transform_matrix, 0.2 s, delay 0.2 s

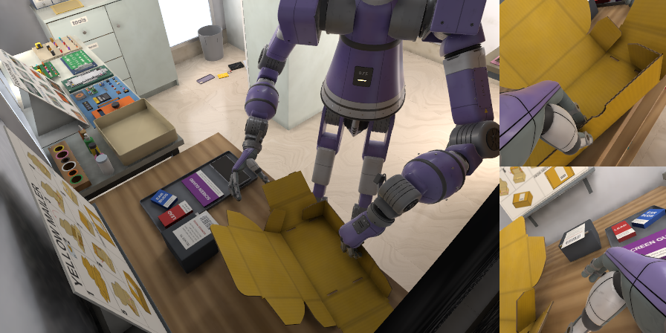R 363 -254 52, 61 64 -47, 70 -71 -7, 89, tips 15 -5 125, 22 99 126, 4 99 125, -12 99 122. L 467 75 48, -10 13 -99, -57 81 17, 0, tips 15 -38 124, 21 -51 125, 5 -50 125, -13 -46 121. Base. Camera 1012 45 883, -64 -30 -71, -35 93 -8
right matrix: 0.379 0.697 0.609 0.363 0.280 -0.713 0.643 -0.254 0.882 -0.073 -0.465 0.052; gripper: 0.089; thumb: 0.015 -0.005 0.125; index: 0.022 0.099 0.126; middle: 0.004 0.099 0.125; ring: -0.012 0.099 0.122
left matrix: -0.816 -0.569 -0.102 0.467 -0.579 0.805 0.131 0.075 0.008 0.166 -0.986 0.048; gripper: 0.000; thumb: 0.015 -0.038 0.124; index: 0.021 -0.051 0.125; middle: 0.005 -0.050 0.125; ring: -0.013 -0.046 0.121
base: 0.000 0.000 0.000

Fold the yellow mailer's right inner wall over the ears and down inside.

right matrix: 0.407 0.693 0.595 0.401 0.169 -0.698 0.696 -0.234 0.898 -0.183 -0.401 0.059; ring: -0.012 0.100 0.122
left matrix: -0.816 -0.568 -0.106 0.466 -0.578 0.805 0.133 0.074 0.010 0.170 -0.985 0.045; thumb: 0.019 -0.067 0.110; index: 0.019 -0.031 0.114; middle: 0.005 -0.047 0.124; ring: -0.012 -0.045 0.120
